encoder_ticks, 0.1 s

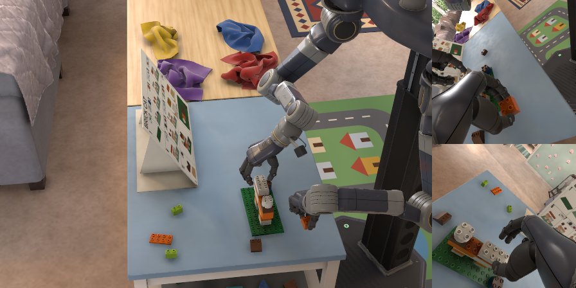R joints 24 37 -82 106 0 -102 77, 436 -51 884, 0 0 -100, 95 -31 0, 43, tips 15 18 124, 24 76 125, 6 76 126, -10 40 66, -21 39 60. L joints 50 28 -66 93 63 -98 -79, 377 116 838, 0 0 -100, 27 96 0, 26, tips 15 -25 124, 23 -65 125, 5 -65 125, -10 -41 57, -21 -40 53. Torso joints 604. Base. Camera 1122 1008 2138, -34 -66 -66, -89 46 -1
2319,2465,1119,3254,2053,883,2929,43,15,18,124,24,76,125,6,76,126,-10,40,66,-21,39,60,2620,2367,1296,3102,2770,929,1150,26,15,-25,124,23,-65,125,5,-65,125,-10,-41,57,-21,-40,53,604,0,0,2048

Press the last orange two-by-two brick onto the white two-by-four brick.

2328,2524,1165,3201,2129,965,2838,43,15,18,124,24,76,125,6,76,126,-10,40,65,-21,39,60,2582,2387,1339,3185,2776,931,1322,11,18,-52,115,21,-51,120,5,-52,120,-10,-42,57,-21,-41,52,604,0,0,2048
